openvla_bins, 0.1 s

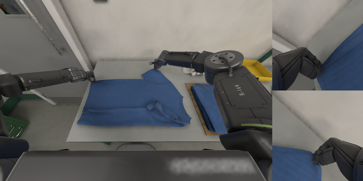R 159 -184 751, 0 54 84, 0 -84 54, 0, tips 12 32 105, 18 41 105, 3 38 105, -11 38 103, -23 40 92. L -324 -76 697, 0 52 85, 0 85 -52, 0, tips 12 -26 104, 18 -38 104, 3 -38 105, -11 -39 103, -24 -40 92. Base. Head 0 54. Camera 704, 0 -58 -82

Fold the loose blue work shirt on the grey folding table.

128 128 125 129 128 128 1 128 128 128 128 128 128 128 128 128 128 128 128 128 128 128 128 128 127 128 128 128 0 128 128 128 128 128 128 128 128 128 128 128 128 128 128 128 128 128 128 128 128
